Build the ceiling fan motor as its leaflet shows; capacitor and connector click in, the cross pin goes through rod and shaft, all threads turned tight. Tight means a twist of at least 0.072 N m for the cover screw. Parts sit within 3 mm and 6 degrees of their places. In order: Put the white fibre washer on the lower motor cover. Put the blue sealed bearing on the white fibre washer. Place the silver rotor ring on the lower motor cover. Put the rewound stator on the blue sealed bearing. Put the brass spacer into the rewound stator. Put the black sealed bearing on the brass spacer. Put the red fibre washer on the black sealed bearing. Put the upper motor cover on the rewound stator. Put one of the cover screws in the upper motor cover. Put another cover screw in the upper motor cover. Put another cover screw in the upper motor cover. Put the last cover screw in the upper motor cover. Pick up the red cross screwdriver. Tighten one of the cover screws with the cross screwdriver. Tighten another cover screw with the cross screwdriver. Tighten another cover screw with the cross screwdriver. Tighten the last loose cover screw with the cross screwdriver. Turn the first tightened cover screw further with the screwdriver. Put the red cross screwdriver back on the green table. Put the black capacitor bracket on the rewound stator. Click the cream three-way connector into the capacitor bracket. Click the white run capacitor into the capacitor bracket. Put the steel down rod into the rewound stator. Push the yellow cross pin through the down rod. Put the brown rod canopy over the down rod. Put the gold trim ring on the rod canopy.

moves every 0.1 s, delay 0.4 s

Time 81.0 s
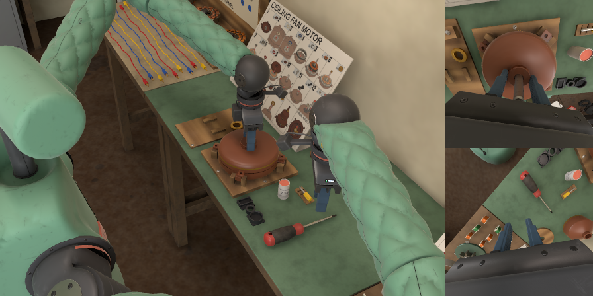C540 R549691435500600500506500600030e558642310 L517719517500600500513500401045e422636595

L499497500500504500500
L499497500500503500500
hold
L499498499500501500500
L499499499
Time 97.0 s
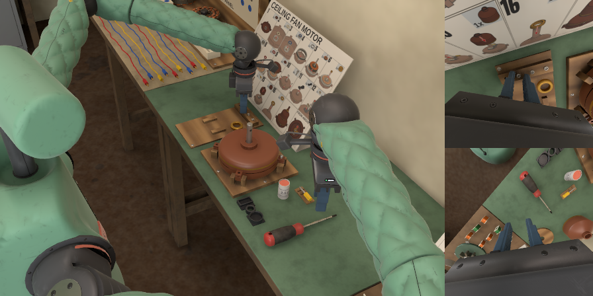C540 R549691436500600500506500600030e558642310 L515732573500600500494500400018e395655606

hold
L499498499
L500493499500500500497
L499486498
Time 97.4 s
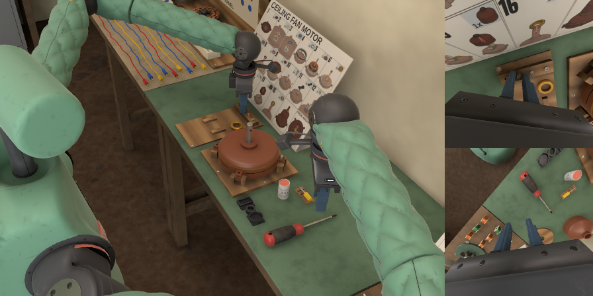C540 R549691436500600500506500600030e558642310 L515732573500600501493501400008e395654606

L497480493500501500500
L494478485500503500500
L488477471500505500500
L483480459500506500500e501490497
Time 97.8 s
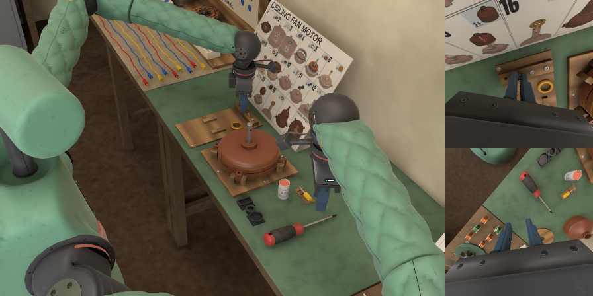C540 R549691436500600500506500600030e558642310 L515731573500600500494500400008e395654606

L480483451500507500500e503489497
L479485447500508500500e506490497
L478488446500508500500e508491497
L478491448500507501500e510491497
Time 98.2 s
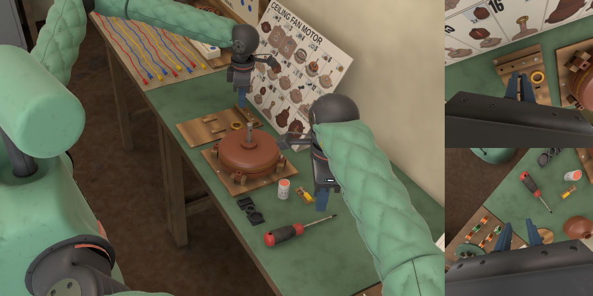C540 R549691436500600500506500600030e558642310 L512723565500600500489500401007e392651605

L479494449500507501500e513491497
L481497452499507500500e515492497
L485500462499506500500
L488502473499504500500
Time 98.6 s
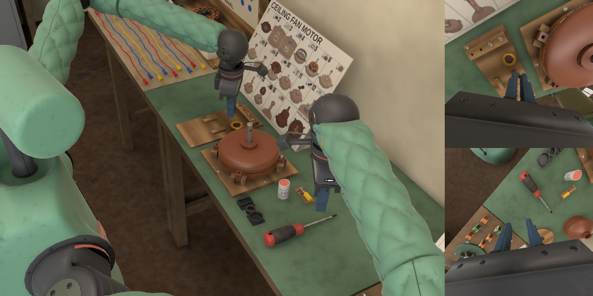C540 R549691435500600500506500600030e558642310 L503718545501600500478501402007e393647604

L493503484500502500500
L496501491500501500500
hold
hold
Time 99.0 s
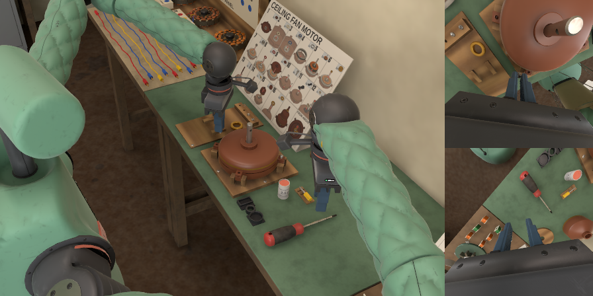C540 R549691435500600500506500600030e558642310 L496717527500600500470500405007e397644603

L499499500
hold
hold
hold
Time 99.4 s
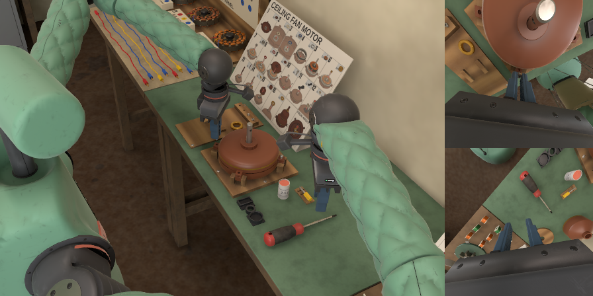C540 R549691435500600500506500600030e558642310 L495718524500600500469500405007e398644603

hold
hold
hold
L499499500
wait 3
L499504499
L499508499
L499511500
L500509500
L500507499
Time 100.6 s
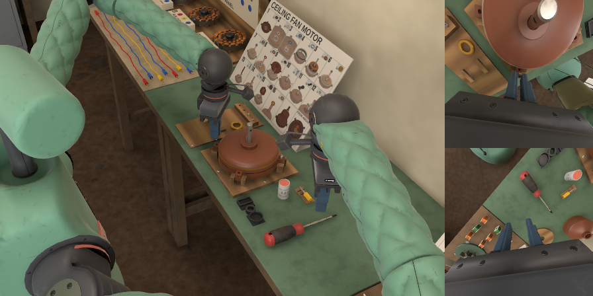C540 R549691435500600500506500600030e558642310 L495719524500600500469500405007e398644603

L499505499
hold
L499500500500500500505
hold
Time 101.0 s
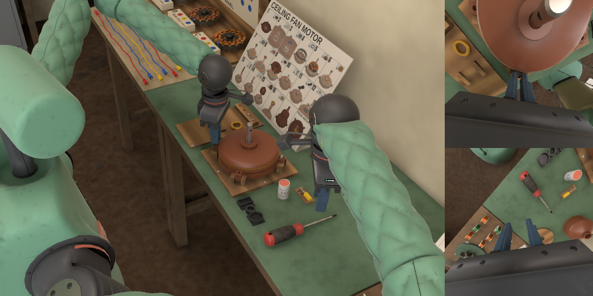C540 R549691436500600500506500600030e558642310 L495723524500600500469500405007e399646603

hold
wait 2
L500499500500500500510
hold
L499499499
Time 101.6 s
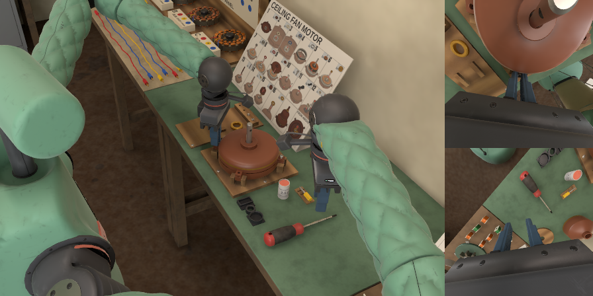C540 R549691435500600500506500600030e558642310 L495724524500600500468500405008e399647603

hold
L499495499
L500490500e502495498
L503486505500501500500e500494498
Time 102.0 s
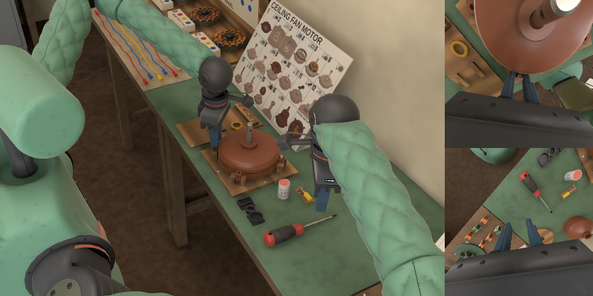C540 R549691436500600500506500600030e558642310 L495724525500600500468500405018e399647603

L507484514500503500500
L514484525500505500500
L520486536500506500500
L523491541500507500500e501504501
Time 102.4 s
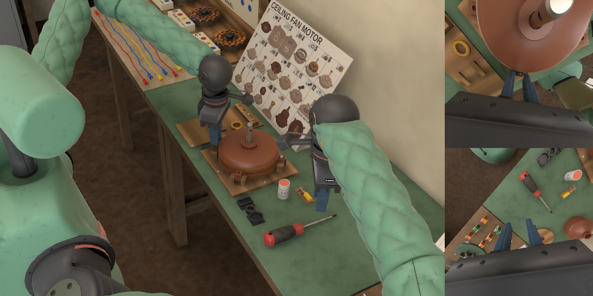C540 R549691435500600500506500600030e558642310 L495722525500600500468500405018e398645603

L525494544500508500500e503503501
L526498545501508500500e508505501
L526502545501507500500e510507502
L523507541500507500500e512507501
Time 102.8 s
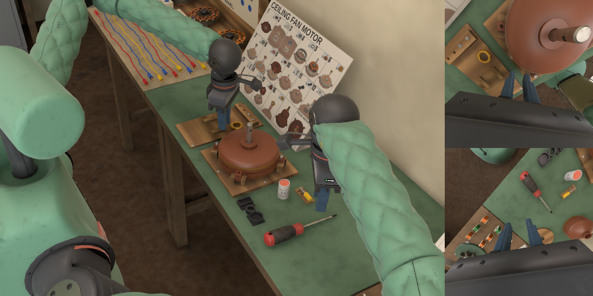C540 R549691436500600500506500600030e558642310 L503717538500600499460499408018e396646604

L521512537500507499500
L516514529501506499500
L511512520501504499500
L507508511
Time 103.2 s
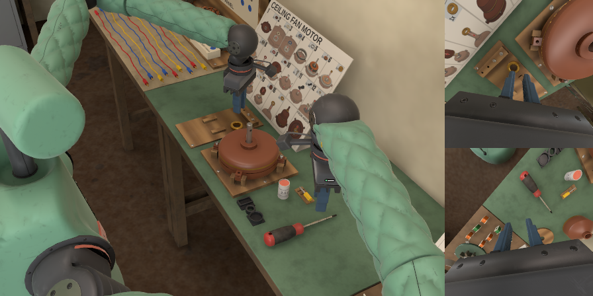C540 R549691436500600500506500600030e558642310 L513718556499600499451499413018e397648604

L504504506501501500500
L502502502
L500500500500501500500
hold
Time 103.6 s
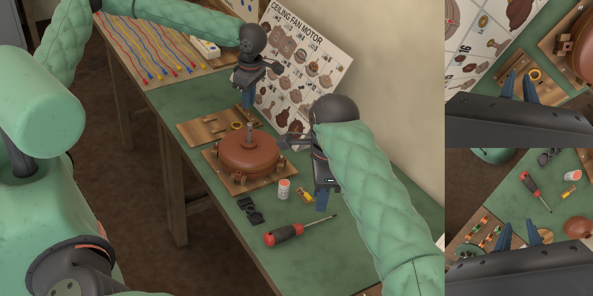C540 R549691436500600500506500600030e558642310 L519723566500600499446500416018e399652605

hold
hold
hold
L499504499
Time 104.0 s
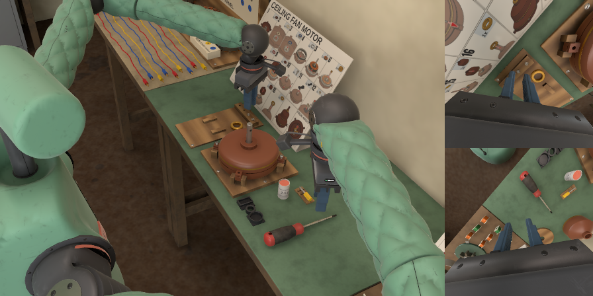C540 R549691436500600500506500600030e558642310 L520724567500600500445500417018e400652605

L499510499
L499516500e509505500
L499518500e509505500
L499514499
L498508499
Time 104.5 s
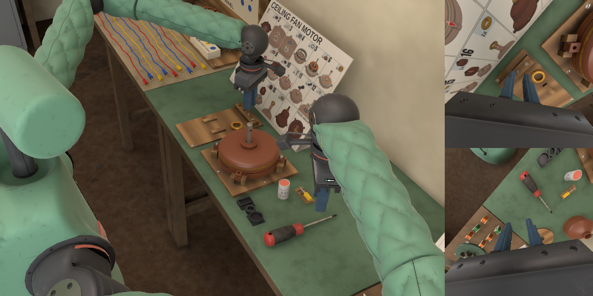C540 R549691436500600500506500600030e558642310 L519726567500600500445500417018e400653605

L499502499
L499499499501499499489
hold
L500498499500500500500
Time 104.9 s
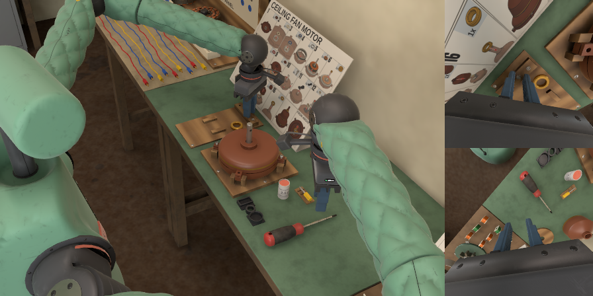C540 R549691436500600500506500600030e558642310 L519732567500600500445500417018e401654605

hold
L500498499
L499492499
L498485498500501500500
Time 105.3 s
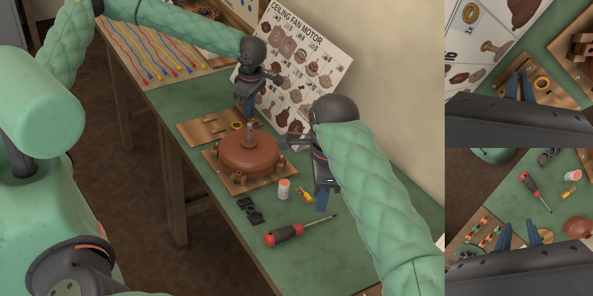C540 R549691436500600500506500600030e558642310 L519732567500600500445500416008e401655605

L495477494500504500500
L491472487500509500500e499491498
L486468475500516500500e498488497
L482466463500523500500e499488497
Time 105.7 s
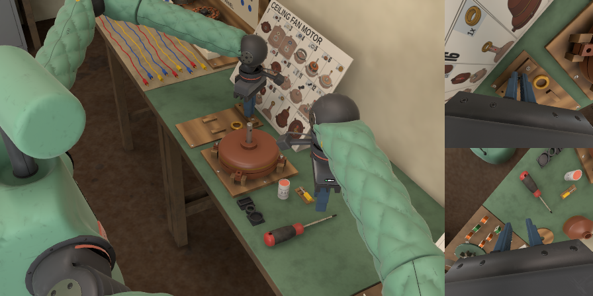C540 R549691436500600500506500600030e558642310 L519730567500600500445500417008e400654605

L481470454500526500500e504491497
L483475449500527500500e510489496
L485482445500527500500e517489495
L488487444500526501500e522488495
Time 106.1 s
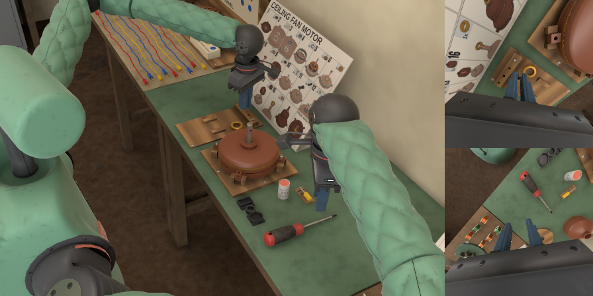C540 R549691436500600500506500600030e558642310 L514718558500600500428500430008e397650604

L490492443500526501500e529489493
L493496441499527500500e534490492
L495500440499527500500e540491490
L498504442500526500500e545492489
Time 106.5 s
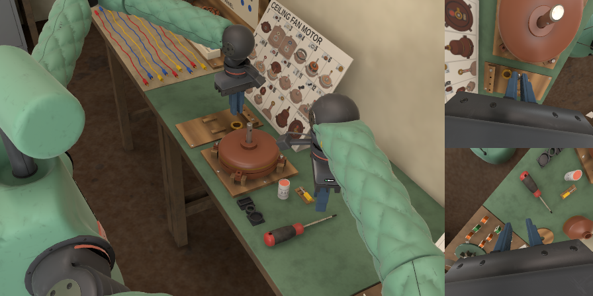C540 R549691435500600500506500600030e558642310 L508710536500600501407501462008e401645603

L503511444500526500500e551496487
L507515450499524500500e551500486
L509516464499519501500e542504489
L508513475499514500500e533506490
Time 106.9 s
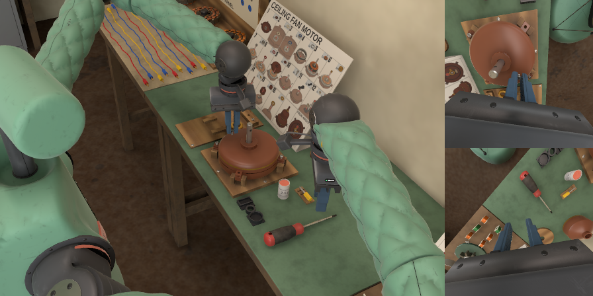C540 R549691435500600500506500600030e558642310 L505711512500600501400500499008e415640599

L505509487500509500500
L502504494500505499500
L500501498
hold
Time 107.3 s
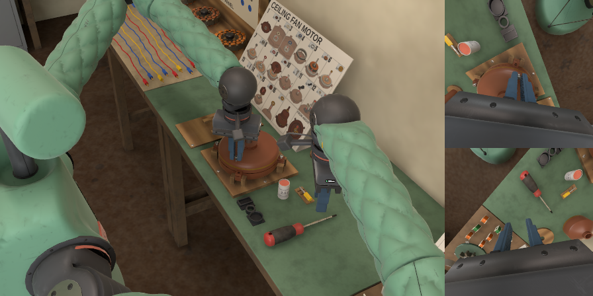C540 R549691435500600500506500600030e558642310 L509717496500600500404499527008e432639593

L499499500
hold
hold
hold
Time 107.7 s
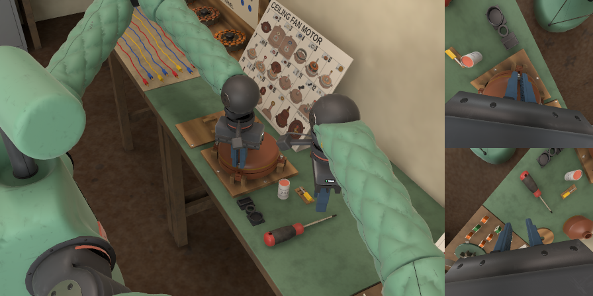C540 R549691435500600500506500600030e558642310 L510718494500600501405500532008e434640592

hold
hold
hold
L499499501
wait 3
L498503501
L498508502
L498511502499500500500
L499510502
L499507501500500500500
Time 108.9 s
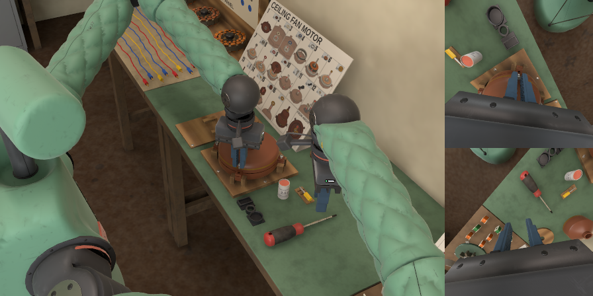C540 R549691435500600500506500600030e558642310 L510719495500600500405500531008e434640593

L499505500
hold
L499500500
hold
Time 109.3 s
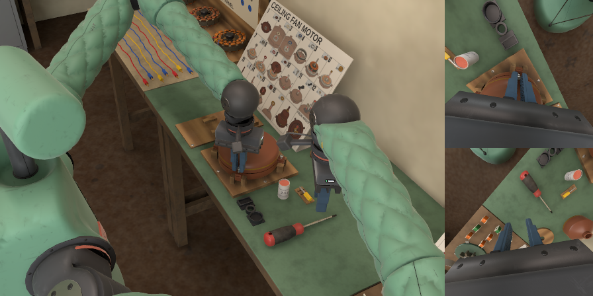C540 R549691435500600500506500600030e558642310 L509723495500600500405500531008e435643594

hold
R497501505500498500500 L499499500500500500510
R496506510500495500512 L499498500
R494519517499490501500 L499493500
R493532521499485502500e515511527 L499486501e499494499
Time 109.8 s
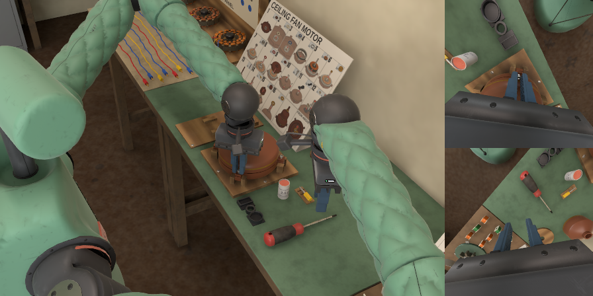C540 R549691435500600500506500600030e558642310 L509724495500600500405500531008e435644594

R491544524499482502500e518516531 L499473502500497500500e494488498
R492547524500481502500e518520532 L500461504500494500500e490484498
R491548523500480502500e518524532 L501452510500492500500e484484499
R492545521500481502500e516523531 L502450518500492500500e480485501
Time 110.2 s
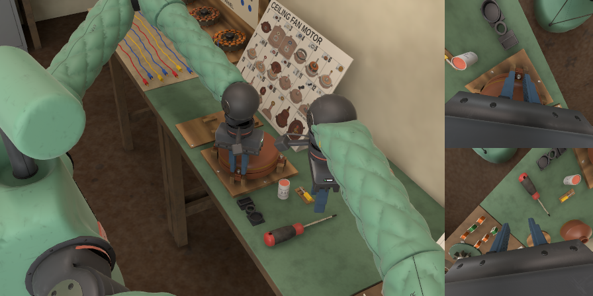C540 R548697440499600499496501600042e562644317 L509723495500600500405500531018e434642593

R493535517500485501500e512519526 L504459530500491500500e476493505
R495524514501490501500e509514520 L506470541500491500500e475501508
R497515509501494501500 L507487549500491500500e475510511
R498507505500496500500 L508500551500491500500e479515511
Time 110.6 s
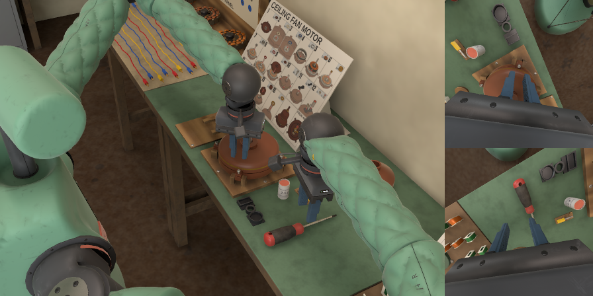C540 R545716450496600498469501595042e569652329 L510707498500600500403500523018e427635593

R499502502 L508511551500491500500e482519511
R499499500 L508517551501491500500e485520510
L508523549501491500500e489521509
L508525546501491500500e491520508
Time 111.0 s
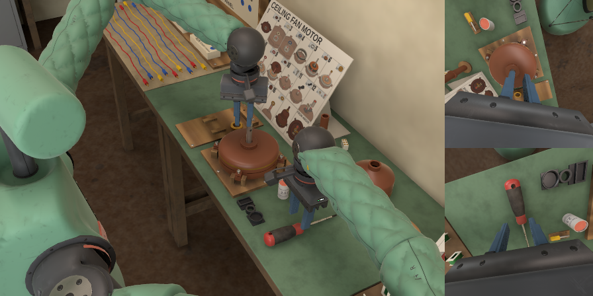C540 R544726455495600498456500590042e571655334 L513698515500600499401500511018e416637597

L508527545500491500500e493519507
L507529544501491499500
L507528540501491499500
L506527535501492500500
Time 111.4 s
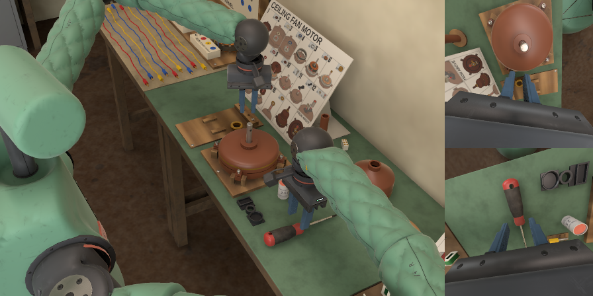C540 R543727455495600497455500589042e571655334 L517705536500600499400500498018e408644601

L504521527500494500500
L503515518500496500500
L502508510
L501503505501499500500e507500499
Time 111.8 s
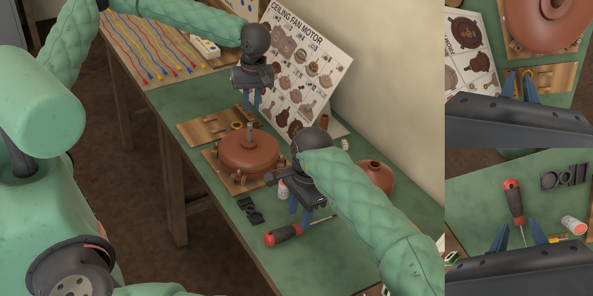C540 R543727455495600497455500589042e571655334 L520718554500600500401500485018e405652604

hold
hold
hold
hold
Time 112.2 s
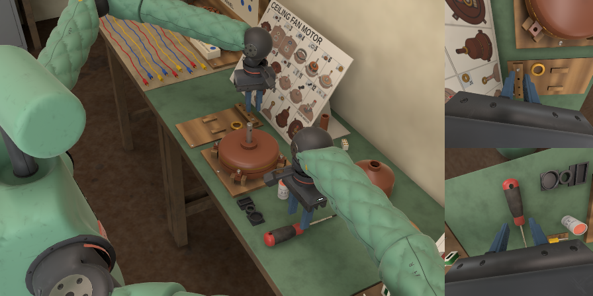C540 R543727455495600497455500590042e571655334 L522724561500600499402499480018e404654605

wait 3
R500499498 L500498497
R501499497
hold
hold
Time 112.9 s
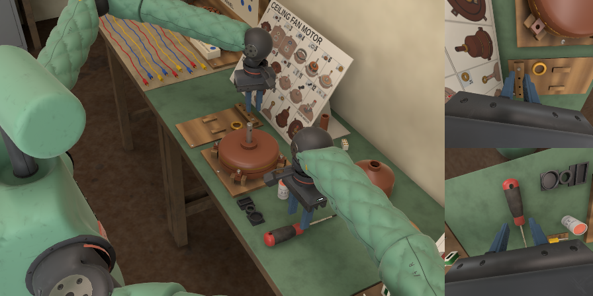C540 R543727455495600497455500590042e571655334 L522724562499600500402499480018e404654605

R499499500
hold
L500503499
L500509499
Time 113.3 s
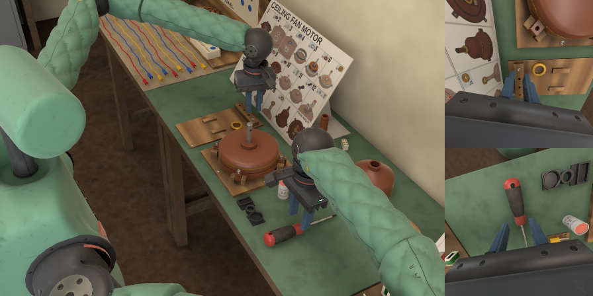C540 R544727455495600497455500590042e571655334 L522724561500600500402499480018e404654605

L499515499
L499518499
L499514499500500499500
L499508499
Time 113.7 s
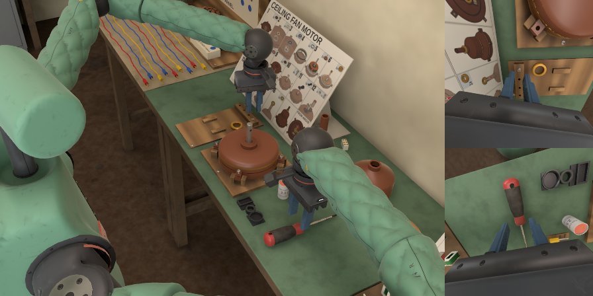C540 R544727455495600497455500590042e571655334 L522726561500600500402500480018e404654605

L499503499
hold
hold
L500498499500500500489
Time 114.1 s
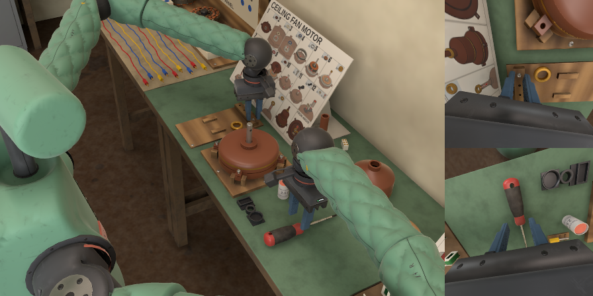C540 R544727455495600497455500590042e571655334 L522732561500600500402500480018e404657605

hold
hold
hold
hold
L499492499501500500497e507496498
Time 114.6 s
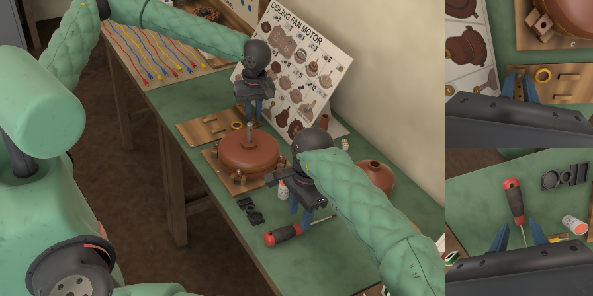C540 R544727455495600497455500590042e571655334 L522733561500600499402500480016e405658605

L499486499e505493498
L500480496500502500500
L501479491500506500500
L502479484500511500500
L503480477500516500500
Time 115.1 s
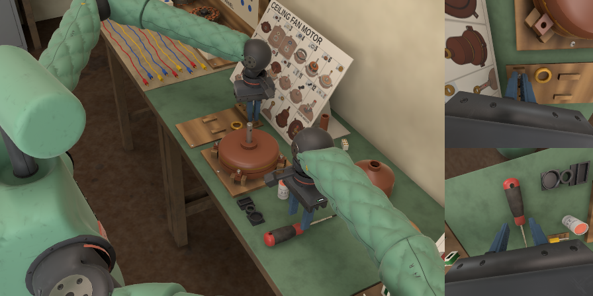C540 R544727455495600497455500590042e571655334 L522731562500600500402500480008e404656605

L503482472500518500500e518491495
L503484469500519500500e521491494
L503488470500519500500e520494495
L503492471500518500500e521496495
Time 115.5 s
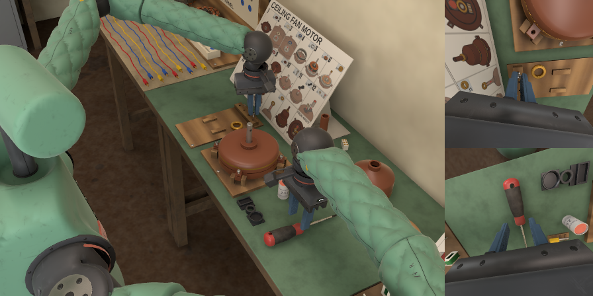C540 R544727455495600497455500590042e571655334 L522723557500600500400500491008e406653604

L502496476500514500500
L502499482500510500500
L501501490500506500500
L500500494500504500500
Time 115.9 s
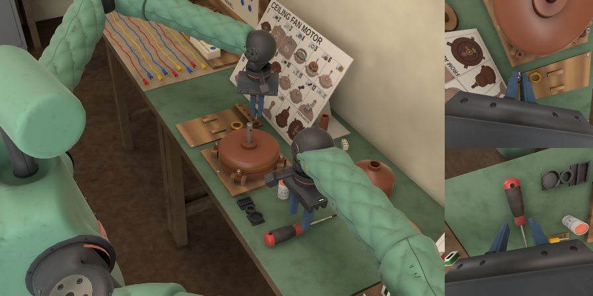C540 R544727455495600497455500590042e571655334 L524718546500600500402500518008e412649602

hold
hold
hold
hold
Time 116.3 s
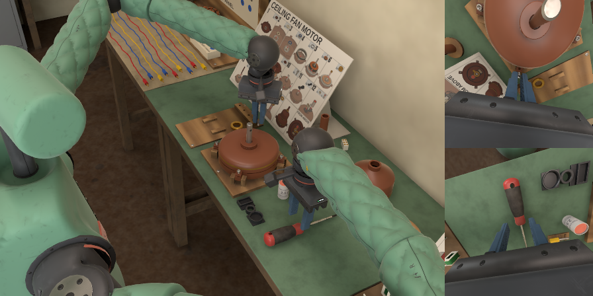C540 R544727455495600497455500590042e571655334 L525718539500600500405500531008e415649601

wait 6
L499499499
hold
hold
hold
L499503500
L499508500
L499511500
L499510500
L499507500
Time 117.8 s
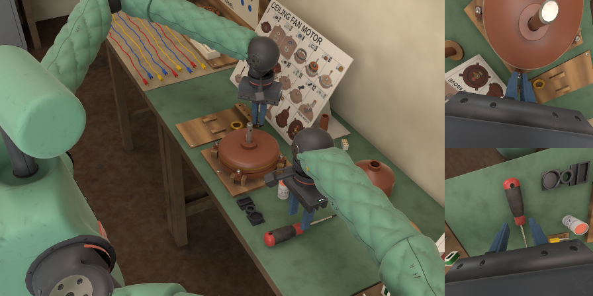C540 R544727455495600497455500590042e571655334 L524718539500600500405500531008e415650602

L499505499
hold
hold
hold
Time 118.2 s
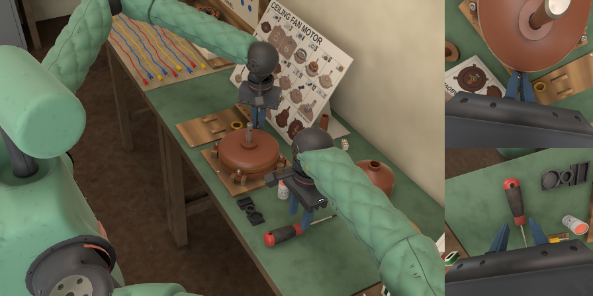C540 R544727455495600497455500590042e571655334 L524723540500600500405500531008e416652602

R499506499
R499514499
R499521499
R499523500 L499499499500500500511
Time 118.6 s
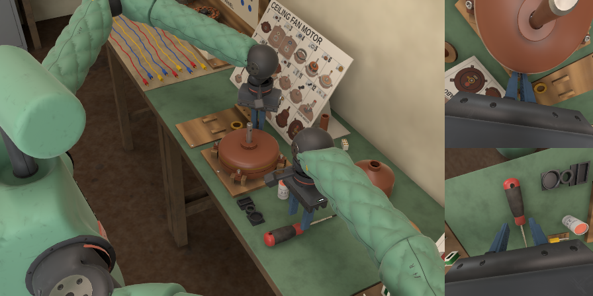C540 R544727455495600497455500590042e571655334 L524724539500600500405500531008e416652602

R499517500
R499510500 L499498499
L499493499
R499501499501500500460 L499485498499498500500e503494498
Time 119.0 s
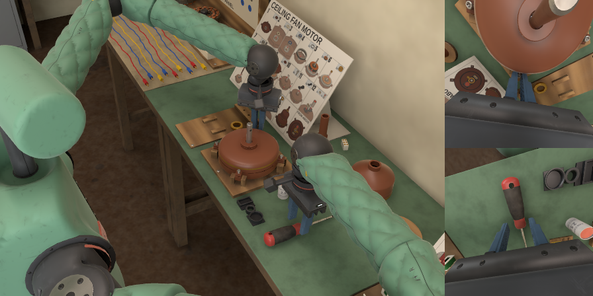C540 R543733455495600497455500590042e572659335 L524724539500600500405500531008e416652602

R499499499501500500460 L498476492496487499500e498493499
R499498499500500500460 L496470487493474497533e493493499
R499492499500500500462e500496503 L495467483490465498500e489493500
R499485501501502500500 L495462482488461498500e488492500
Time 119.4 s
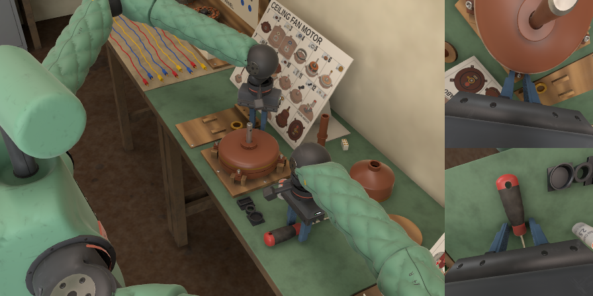C540 R543737455495600497455500590042e573661335 L524723539500600500405500531019e415651602

R494476507505512503500 L495461482487461500500e488492500
R490468514509523506500 L494461482486460501500e488492499
R487462519512531510500 L494462481486461503500e489492499
R485458522513534512500 L495461480485461504500e491491498
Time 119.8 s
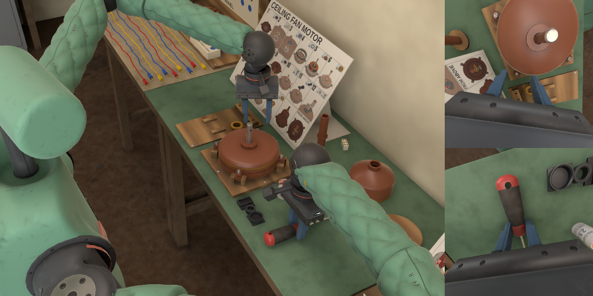C540 R543736455495600498456500590026e572659335 L523711534505599490400504494052e409647602

R484457523513535515500 L495461481484462506500e490491498
R485456523513534517500 L494461481483463507500e490491498
R484456523512534519500 L494461480482463508500e490491498
R484456523511533521500 L494462479482464510500e490490498
